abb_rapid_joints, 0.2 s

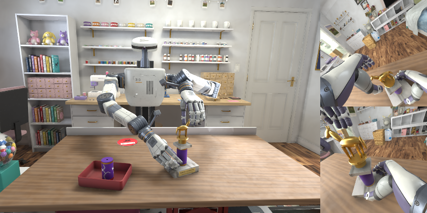R joints 72 1 -81 40 -86 25 -144, 737 142 56, -6 75 -66, 99 10 2, 74, tips 15 2 125, 21 91 126, 4 91 125, -9 91 121, -28 93 108. L joints 85 33 -72 80 42 -74 62, 742 187 216, 24 -2 -97, -94 -23 -23, 72, tips 15 -3 125, 21 -90 125, 4 -90 125, -13 -91 122, -27 -93 108. Torso joints 606. Base. Camera 1500 24 439, -98 6 -21, 6 100 2
T_ROB_R: MoveAbsJ [71.8,0.8,-81.4,40.5,-86.2,24.6,-144.4], vmax, fine, tool0;
T_ROB_R: g_MoveTo 74.1;
T_ROB_R: Set_thumb [15.2,2.0,124.6];
T_ROB_R: Set_index [20.9,91.0,125.9];
T_ROB_R: Set_middle [3.8,91.4,125.4];
T_ROB_R: Set_ring [-9.3,90.6,120.8];
T_ROB_R: Set_little [-27.5,93.5,107.6];
T_ROB_L: MoveAbsJ [84.5,32.8,-72.3,80.4,41.7,-73.8,61.8], vmax, fine, tool0;
T_ROB_L: g_MoveTo 72.4;
T_ROB_L: Set_thumb [14.8,-3.0,124.6];
T_ROB_L: Set_index [20.7,-90.4,125.4];
T_ROB_L: Set_middle [4.1,-90.5,125.4];
T_ROB_L: Set_ring [-12.5,-90.6,121.7];
T_ROB_L: Set_little [-27.5,-92.7,108.0];
Set_torso [605.8];
Set_base [0.0,0.0,0.0];

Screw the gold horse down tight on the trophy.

T_ROB_R: MoveAbsJ [71.0,-0.5,-80.3,38.0,-84.4,26.0,-147.4], vmax, fine, tool0;
T_ROB_R: g_MoveTo 73.7;
T_ROB_R: Set_thumb [15.3,2.0,124.6];
T_ROB_R: Set_index [20.8,91.2,125.9];
T_ROB_R: Set_middle [3.6,91.6,125.4];
T_ROB_R: Set_ring [-13.0,92.1,121.6];
T_ROB_R: Set_little [-27.3,93.0,107.2];
T_ROB_L: MoveAbsJ [84.9,30.1,-71.7,71.1,42.0,-70.6,58.8], vmax, fine, tool0;
T_ROB_L: g_MoveTo 72.5;
T_ROB_L: Set_thumb [15.2,-3.0,124.5];
T_ROB_L: Set_index [20.7,-90.6,125.4];
T_ROB_L: Set_middle [4.2,-90.7,125.4];
T_ROB_L: Set_ring [-12.5,-90.8,121.7];
T_ROB_L: Set_little [-27.4,-92.7,108.0];
